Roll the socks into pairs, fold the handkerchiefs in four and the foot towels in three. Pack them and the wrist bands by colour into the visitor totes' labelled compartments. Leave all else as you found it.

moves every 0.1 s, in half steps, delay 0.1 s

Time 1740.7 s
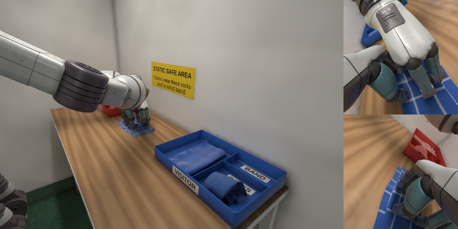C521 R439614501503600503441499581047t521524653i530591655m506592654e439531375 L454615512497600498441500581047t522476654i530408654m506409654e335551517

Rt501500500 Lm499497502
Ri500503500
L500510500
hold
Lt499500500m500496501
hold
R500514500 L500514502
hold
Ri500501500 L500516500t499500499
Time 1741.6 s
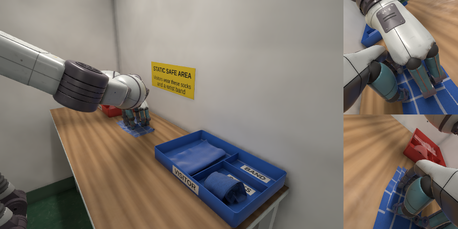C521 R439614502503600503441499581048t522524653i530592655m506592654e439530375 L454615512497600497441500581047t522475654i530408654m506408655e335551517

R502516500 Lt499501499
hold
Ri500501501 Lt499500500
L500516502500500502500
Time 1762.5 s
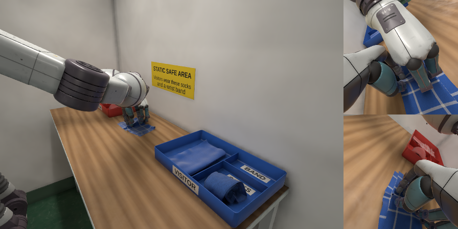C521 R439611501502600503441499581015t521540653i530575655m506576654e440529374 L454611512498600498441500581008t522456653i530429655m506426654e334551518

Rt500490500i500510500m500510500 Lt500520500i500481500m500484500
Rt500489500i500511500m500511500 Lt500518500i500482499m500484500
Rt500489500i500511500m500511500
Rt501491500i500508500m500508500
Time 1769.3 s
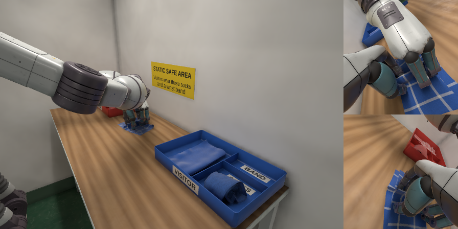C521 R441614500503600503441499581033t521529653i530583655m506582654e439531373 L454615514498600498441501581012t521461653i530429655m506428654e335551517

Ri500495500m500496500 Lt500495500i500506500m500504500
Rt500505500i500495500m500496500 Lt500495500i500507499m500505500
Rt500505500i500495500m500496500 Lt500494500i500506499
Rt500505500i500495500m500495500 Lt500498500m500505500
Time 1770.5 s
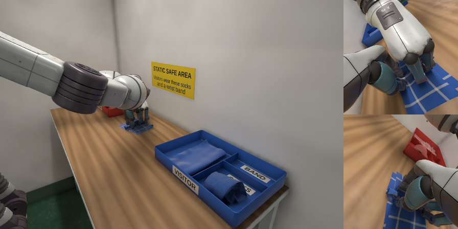C521 R441614500503600503441499581003t521543654i530566655m505566656e439531374 L454615513498600497441501581000t521454653i532437655m506437653e335551517

R502512496m500498499
Rt502516495i500490496m501493496
Rt503527490i499483493m501490495
Rt505536485i498477489m501486493
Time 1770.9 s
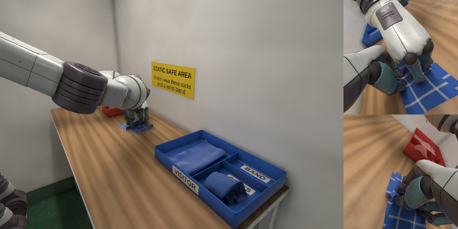C521 R441614500503600503441499581000t521545654i530564655m505565655e439531374 L454615513498600497441501581000t519454653i529436655m506437653e335551517

hold
Ri498478490
R502508498 L502508502
R502504498 L502504502
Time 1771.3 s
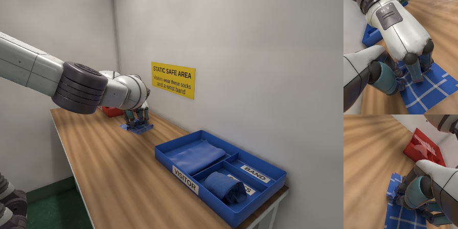C521 R441614500503600503441499581000t519545654i531563655m503564655e439531374 L454615513498600497441501581000t519454653i529436655m506437653e335551517

R502498498 L502498502500502502500
R500492498500502500500m504487494 L502492502
R500486500 L502486500500500502500
R498484500i498479490 L500484500500500502500
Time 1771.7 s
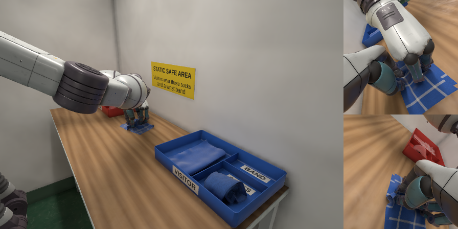C521 R441612501503600503441499581000t519545654i530562655m505564656e440530373 L454613513497600497441501581000t519454653i529436655m507437653e335551518

R498484500500500498500 L500482500500500502500
R498484498 L500482500
R498484498 L502482500498500504500
R500484500500500500500 L502482500
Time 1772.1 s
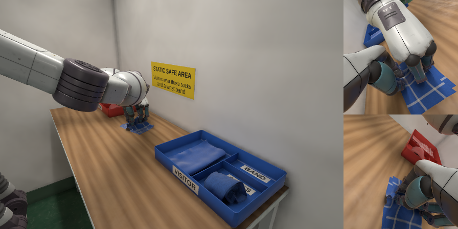C521 R441608501504600503441500581000t519545654i530562655m506564656e440529372 L454609513496600497441500581000t519454653i529436655m507437653e336549518

R500486502 L502484500
R498488500 L500486498500500502500
R498490500500500500500 L500488500
R498492500 L500492500
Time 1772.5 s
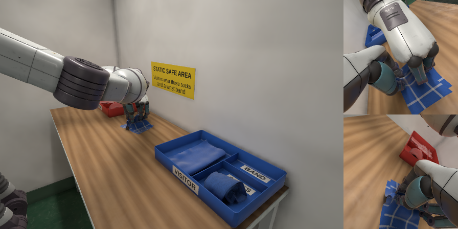C521 R441605501505600504441500581000t519545654i530562655m506564656e441527371 L455605512495600496441500581000t519454653i529436655m507437653e336548519

L500498500
hold
R500502498
hold
L498502500
hold
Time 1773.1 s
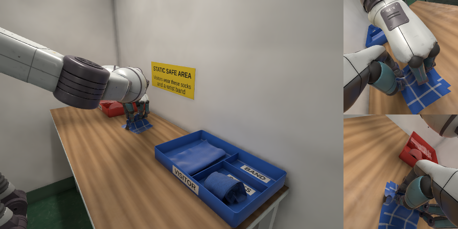C521 R441604501505600504441500581000t519545654i530562655m506564656e441527371 L455604512494600496441500581000t519454653i529436655m507437653e336548519

R498500500 L498498500
R498492500 L500492500
R500482500 L500482500
R500474500e508482497 L500476500
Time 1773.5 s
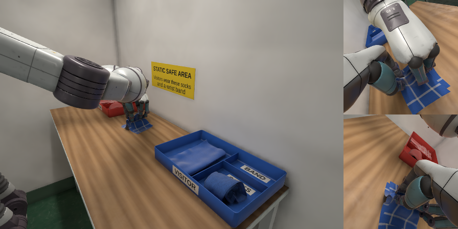C521 R441603501505600504441500581000t519545654i530562655m506564656e442526371 L455603512494600496441500581000t519454653i529436655m507437653e336548520

R498470500 L500472500
R498468500 L500470500
R498468500500500500500 L502468500
R500466500 L502468500
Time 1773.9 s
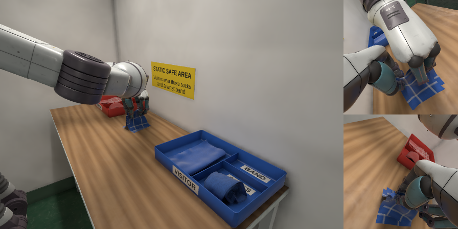C521 R441596501505600504441500581000t519545654i530562655m506564656e443523370 L455597512495600496441500581000t519454653i529436655m507437653e336546521

R500464502 L502468500
R500466502 L500466500
R498466500 L500466500
R498468500 L500468500
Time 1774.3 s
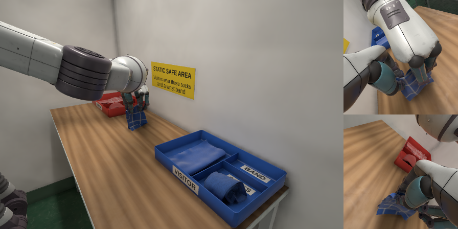C521 R441589501505600504441500581000t519545654i530562655m506564656e445520369 L455590512495600496441500581000t519454653i529436655m507437653e336544523

R500466500e508478497 L500468498
R500466500 L502466498
R500464500500500498500 L502466500
R498468500 L500468500
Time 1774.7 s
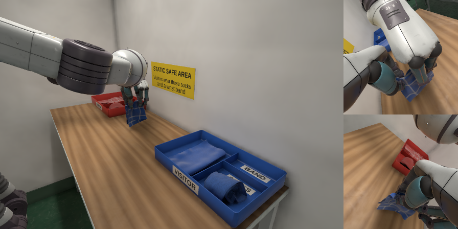C521 R441581501505600504441500581000t519545654i530562655m506564656e446516369 L455583512495600496441500581000t519454653i529436655m507437653e337542524

R500468502 L500470500
R500470502 L500470500
R500474500 L500476500
R500482500 L500484500
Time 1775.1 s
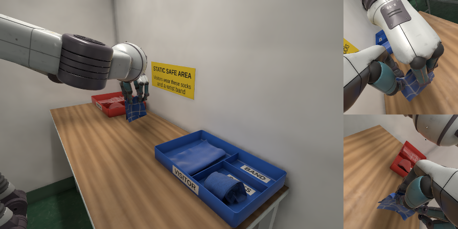C521 R440575501506600504441500581000t519545654i530562655m506564656e447513368 L455576512495600496441500581000t519454653i529436655m507437653e337541525

R500488500 L502488500
hold
hold
R498500500
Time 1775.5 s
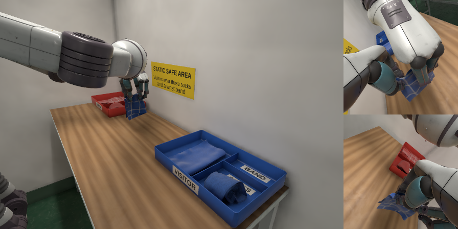C521 R440573501506600504441500581000t519545654i530562655m506564656e447512368 L455574512494600496441500581000t519454653i529436655m507437653e338540525

hold
hold
hold
R500500500 B500499500
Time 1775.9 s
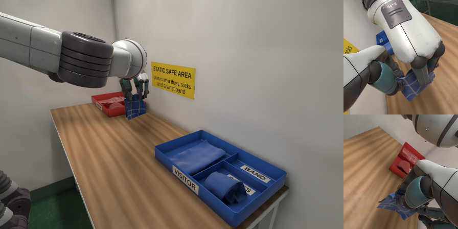C521 R440573501506600504441500581000t519545654i530562655m506564656e447512368 L455574512494600496441500581000t519454653i529436655m507437653e338540525

B500497500
B500495500
B500492500
B500489500
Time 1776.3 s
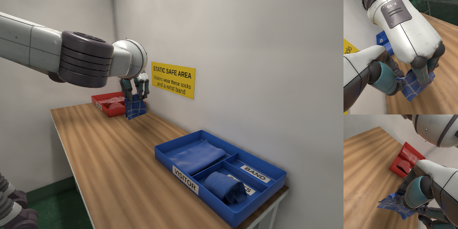C521 R441573500506600504441500581000t519545654i530562655m506564656e448512367 L456574511494600496441500581000t519454653i529436655m507437653e339540524

B500486500
B500483500
B500481500
B500479500
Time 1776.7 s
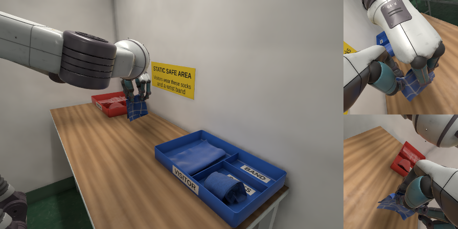C521 R445573495506600504441500581000t519545654i530562655m506564656e452512362 L459574506494600496441500581000t519454653i529436655m507437653e343540518

B500477500
B500474500
L500500500 B500472500
B500470500
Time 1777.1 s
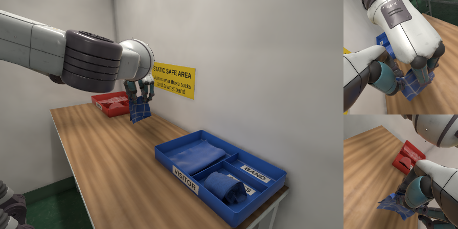C521 R450573487506600504441500581000t519545654i530562655m506564656e458512353 L465574498494600496441500581000t519454653i529436655m507437653e349540510

B500468500
B500466500
B500465500
B500464500
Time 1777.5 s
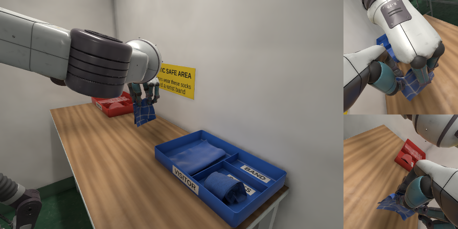C521 R459573476506600504441500581000t519545654i530562655m506564656e467512342 L473574487494600496441500581000t519454653i529436655m507437653e357540499

B500462500
B500461500
B500460500
B500460499
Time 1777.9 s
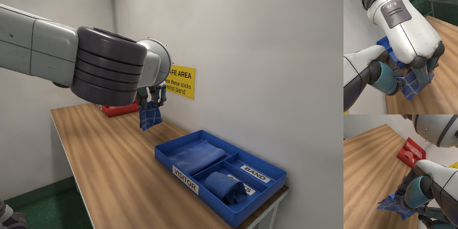C521 R468573463506600504441500581000t519545654i530562655m506564656e476512329 L483574474494600496441500581000t519454653i529436655m507437653e367540486

B500459499
B500458500
B500458500
B500458500
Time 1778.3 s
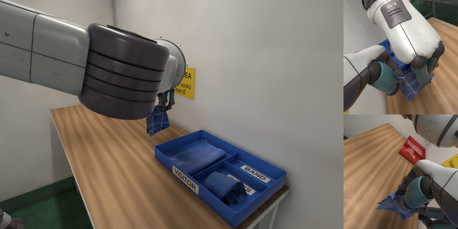C521 R478573449506600504441500581000t519545654i530562655m506564656e486512314 L493574460494600496441500581000t519454653i529436655m507437653e377540471

B500459500
B500459500
B500459500
B500460500
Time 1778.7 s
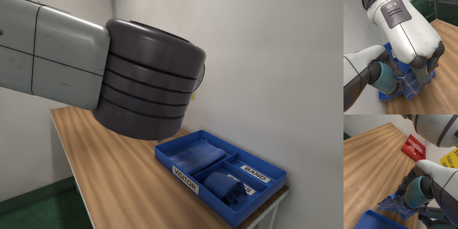C521 R488573435506600504441500581000t519545654i530562655m506564656e496512300 L503574446494600496441500581000t519454653i529436655m507437653e387540457

B500461500
B500462500
B500463500
B500464500
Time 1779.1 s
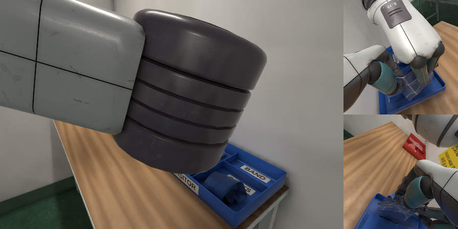C521 R498573422506600504441500581000t519545654i530562655m506564656e506512287 L513574433494600496441500581000t519454653i529436655m507437653e397540444

B500466500
B500467500
B500469500
B500471500
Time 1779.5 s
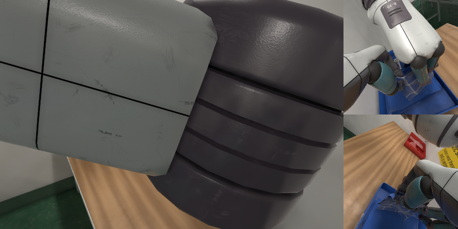C521 R506573410506600504441500581000t519545654i530562655m506564656e514512276 L521574421494600496441500581000t519454653i529436655m507437653e405540433

B500474500
B500476500
B500478500
B500480500
